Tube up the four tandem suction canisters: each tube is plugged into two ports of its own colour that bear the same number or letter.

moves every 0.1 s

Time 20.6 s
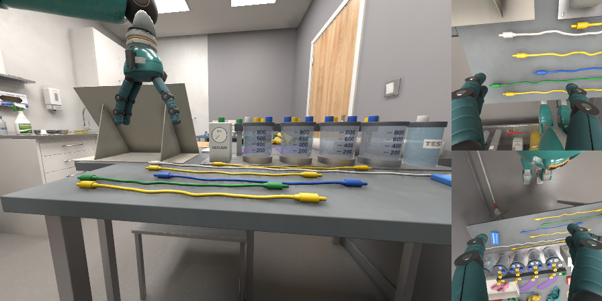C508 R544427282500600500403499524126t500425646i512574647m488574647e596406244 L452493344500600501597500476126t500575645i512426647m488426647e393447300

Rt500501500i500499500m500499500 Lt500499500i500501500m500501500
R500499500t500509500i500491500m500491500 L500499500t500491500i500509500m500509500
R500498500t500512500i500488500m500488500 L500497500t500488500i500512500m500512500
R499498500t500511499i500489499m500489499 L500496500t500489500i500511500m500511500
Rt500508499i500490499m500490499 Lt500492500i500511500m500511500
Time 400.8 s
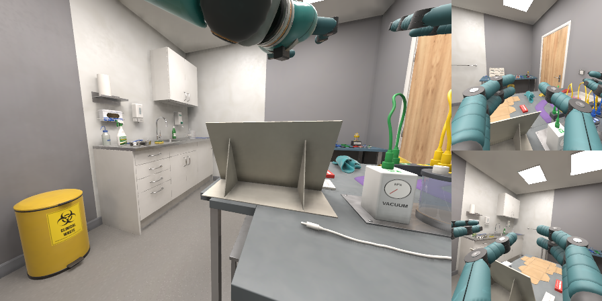C508 R579455322481464591598485515032t500475646i512524646m488524647e632457207 L539455337564480574575502434038t500529645i512473647m488473647e437436295

B488539526
B488539526
B488540526
B488540527
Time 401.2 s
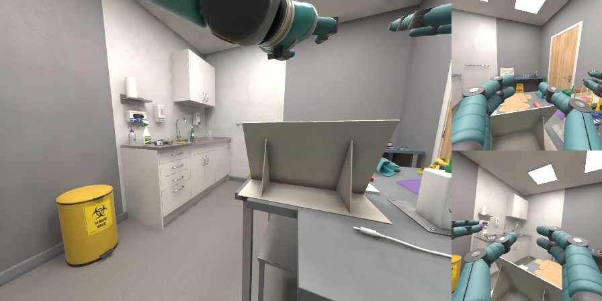C508 R579455322481464591598485515032t500475646i512524646m488524647e632457207 L539455337564480574575502434038t500529645i512473647m488473647e437436295

B488539526
B488539525
B488538525
B488537525
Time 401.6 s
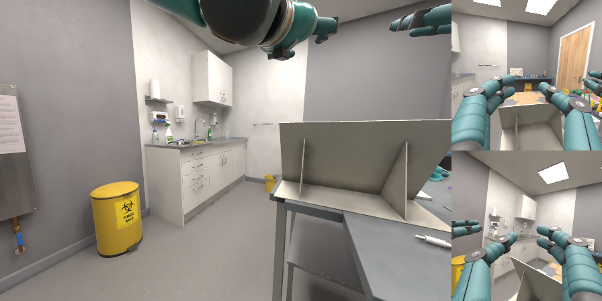C508 R579455322481464591598485515032t500475646i512524646m488524647e632457207 L539455337564479574575502434038t500529645i512473647m488473647e437436295

B489537524
B489536524
B490534523
B490533522
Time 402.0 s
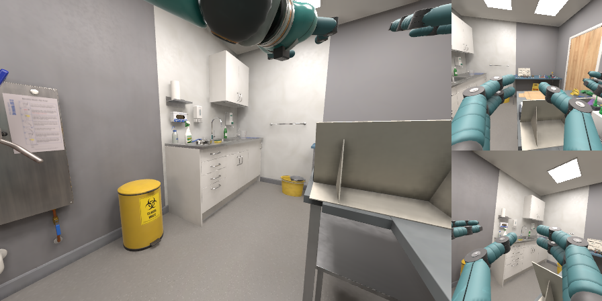C508 R579455322481464591598485515032t500475646i512524646m488524647e632457207 L539455337564479574575501434038t500529645i512473647m488473647e437436295

B490532521
B490531520
B491530520
B492528518
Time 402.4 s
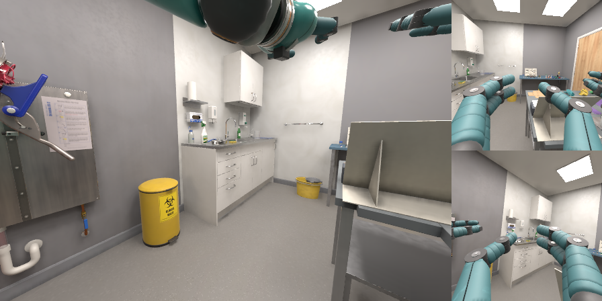C508 R579455322481464591598485515032t500475646i512524646m488524647e632457207 L539455337564479574575502434038t500529645i512473647m488473647e436436295

B493526517
B493524516
B493522515
B494520513
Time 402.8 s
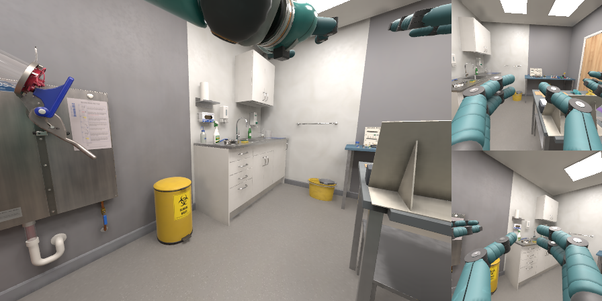C508 R579455322481464591598485515032t500475646i512524646m488524647e631457207 L539455337564479574575502434038t500529645i512473647m488473647e436436295

B495519512
B495516511
B496514510
B497512508
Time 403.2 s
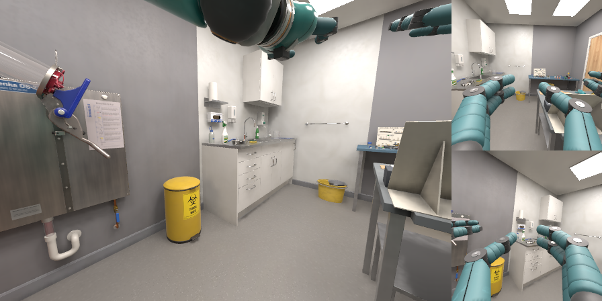C508 R579455322481464591598485515032t500475646i512524646m488524647e631457208 L539455337564479574575502434038t500529645i512473647m488473647e435436295

B497510506
B497507505
B498505503
hold
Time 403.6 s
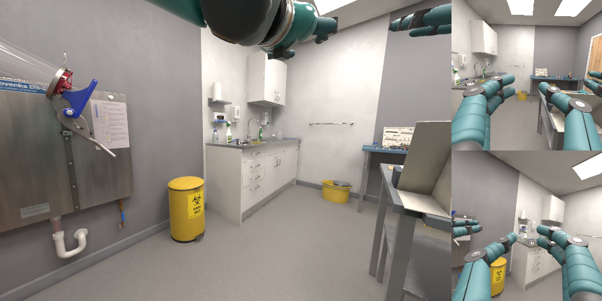C508 R579455322481464591598485515032t500475646i512524646m488524647e630457208 L539455337564479574575502434038t500529645i512473647m488473647e434436295

B501501500
B504502500
B509504499
B514506498
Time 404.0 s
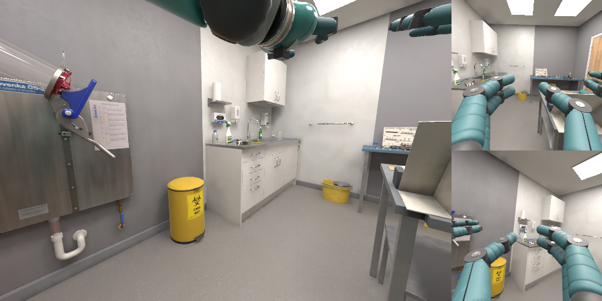C508 R579455322481464591598485515032t500475646i512524646m488524647e630457208 L539455337564479574576502434038t500529645i512473647m488473647e434436294

B519507497
B524509497
B528511496
B532513495
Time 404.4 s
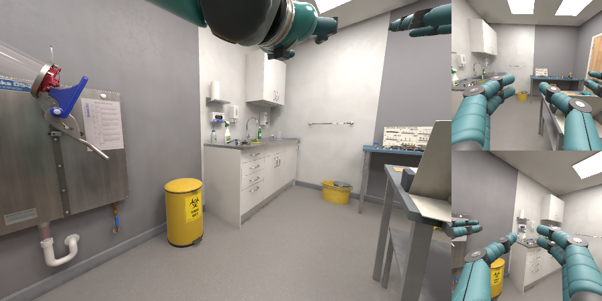C508 R579455322481464591598485515032t500475646i512524646m488524647e630457207 L539455337564480574576502434038t500529645i512473647m488473647e434436293

B537515495
B541516494
B545517493
B548519493
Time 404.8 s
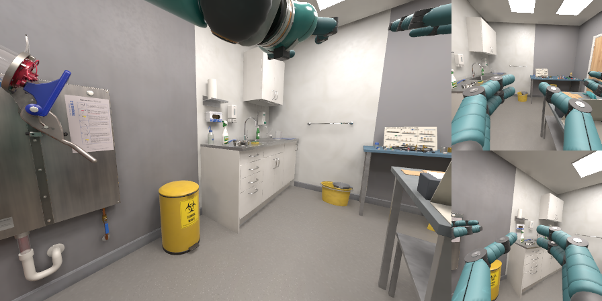C508 R579455322481464591598485515032t500475646i512524646m488524647e630457206 L539455337564480574576502434038t500529645i512473647m488473647e434436292

B552520493
B555521492
B558522492
B560523491
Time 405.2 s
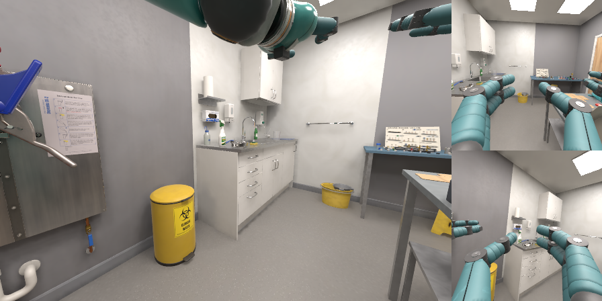C508 R579455322481464591598485515032t500475646i512524646m488524647e630457205 L539455337564480574576502434038t500529645i512473647m488473647e434436291

B562524491
B564525491
B566526491
B568526490
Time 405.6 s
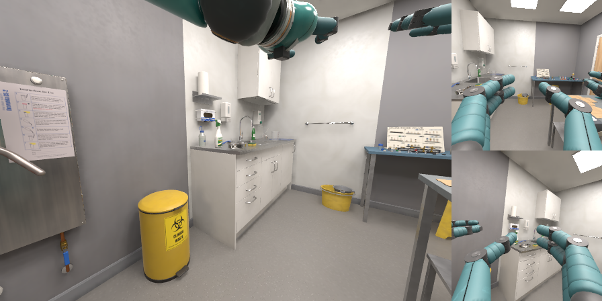C508 R579455322481464591598485515032t500475646i512524646m488524647e630457205 L539455337564479574576502434038t500529645i512473647m488473647e434436291

B568526490
B568526490
B568526490
B568526490
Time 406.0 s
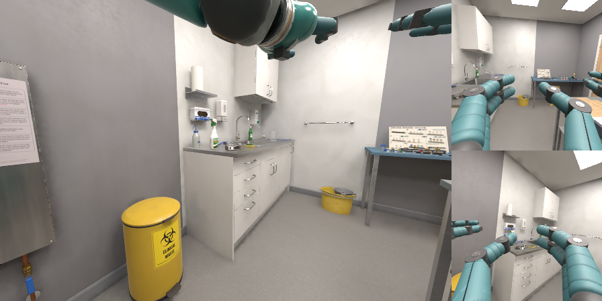C508 R579455322481464591598485515032t500475646i512524646m488524647e630457204 L539455337564479574576502434038t500529645i512473647m488473647e434436291

B568526490
B567526490
B566525491
B564525491
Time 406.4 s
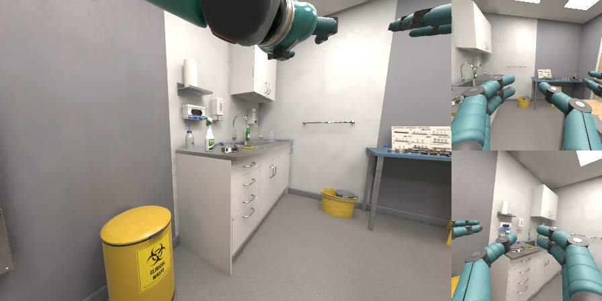C508 R579455322481464591598485515032t500475646i512524646m488524647e630457204 L539455337564480574576501434038t500529645i512473647m488473647e434436291

B562524491
B560523491
B557522492
B554521492
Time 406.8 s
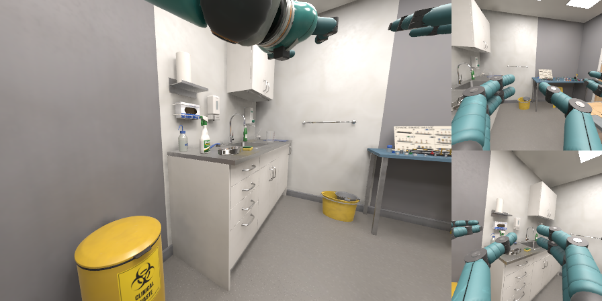C508 R579455322481464591598485515032t500475646i512524646m488524647e630457205 L539455337564480574576501434038t500529645i512473647m488473647e434436291

B551520492
B548519493
B544517494
B541515494
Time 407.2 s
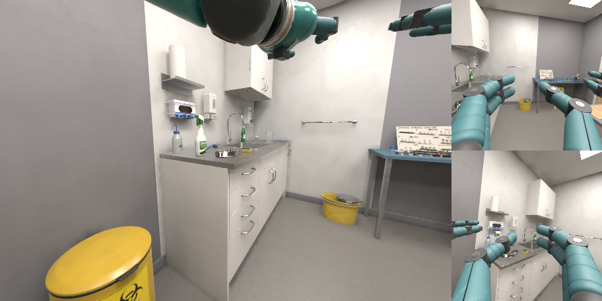C508 R579455322481464591598485515032t500475646i512524646m488524647e630457206 L539455337564480574576501434038t500529645i512473647m488473647e434436292

B536514495
B532513495
B527511496
B523509497
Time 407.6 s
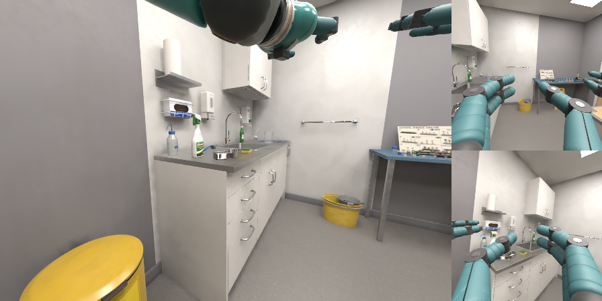C508 R579455322481464591598485515032t500475646i512524646m488524647e630457206 L539455337564480574575501434038t500529645i512473647m488473647e434436293

B518507498
B513505498
B508503498
hold
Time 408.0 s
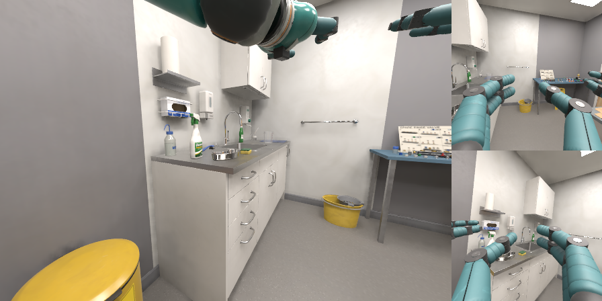C508 R579455322481464591598485515032t500475646i512524646m488524647e630457208 L539455337564480574575501434038t500529645i512473647m488473647e434436294

B502500500
B505500499
B510500497
B515501496
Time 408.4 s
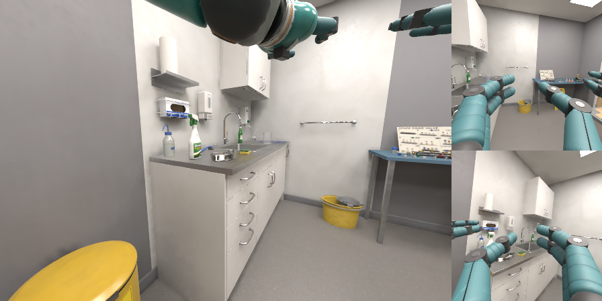C508 R579455322481464591598485515032t500475646i512524646m488524647e630457208 L539455337564479574576502434038t500529645i512473647m488473647e434436294

B519501495
B523501493
B527501492
B530501491
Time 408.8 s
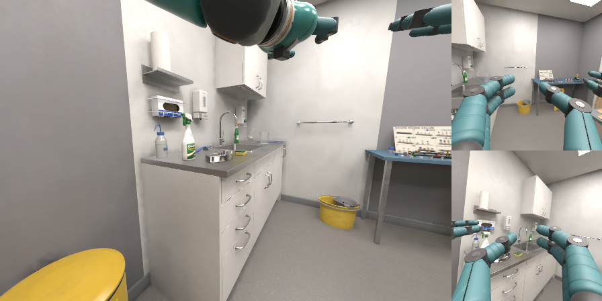C508 R579455322481464591598485515032t500475646i512524646m488524647e629457207 L539455337564479574576502434038t500529645i512473647m488473647e433436293

B534500490
B538501489
B541501488
B545501487
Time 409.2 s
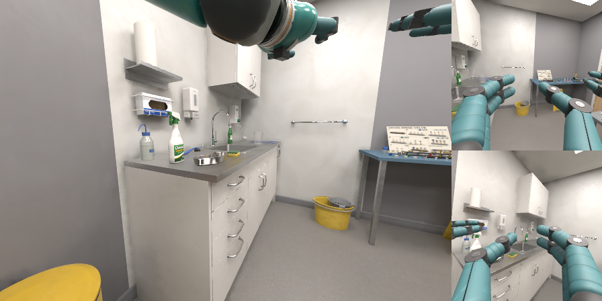C508 R579455322481464591598485515032t500475646i512524646m488524647e629457206 L539455337564479574576502434038t500529645i512473647m488473647e433436292

B548501486
B551501485
B554501485
B557501484
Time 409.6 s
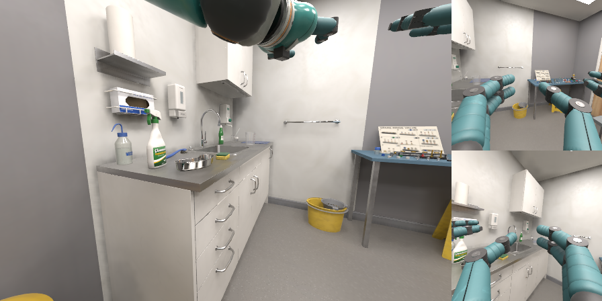C508 R579455322481464591598485515032t500475646i512524646m488524647e629457206 L539455337564479574576502434038t500529645i512473647m488473647e433436291

B560501483
B563501482
B564501481
B566501480
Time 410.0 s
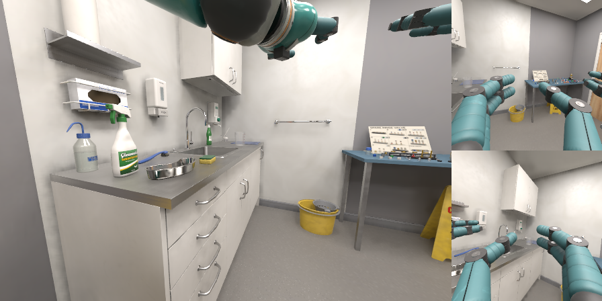C508 R579455322481464591598485515032t500475646i512524646m488524647e629457205 L539455337564480574576502434038t500529645i512473647m488473647e432436291

B568501480
B570501480
B572501479
B573501479
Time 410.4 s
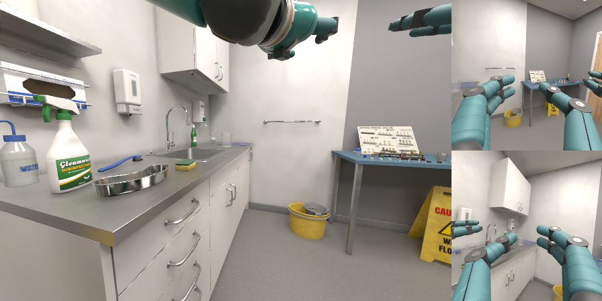C508 R579455322481464591598485515032t500475646i512524646m488524647e629457205 L539455337564480574576502434038t500529645i512473647m488473647e432436290

B573501479
B574501479
B575501478
B575501478
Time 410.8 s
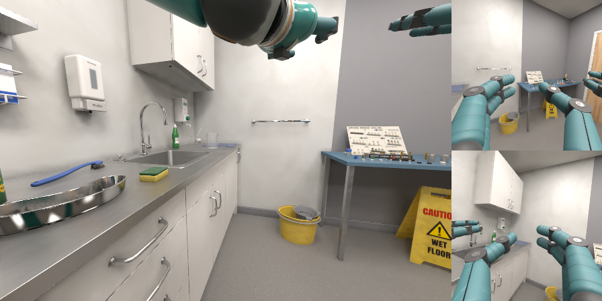C508 R579455322481464591598485515032t500475646i512524646m488524647e629457205 L539455337564479574576502434038t500529645i512473647m488473647e432436290

B574501478
B574501478
B574501479
B574501479
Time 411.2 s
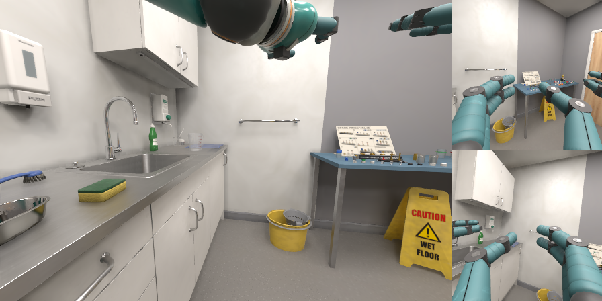C508 R579455322481464591598485515032t500475646i512524646m488524647e629457205 L539455337564479574576502434038t500529645i512473647m488473647e432436290

B572501479
B571501479
B569501480
B567501481
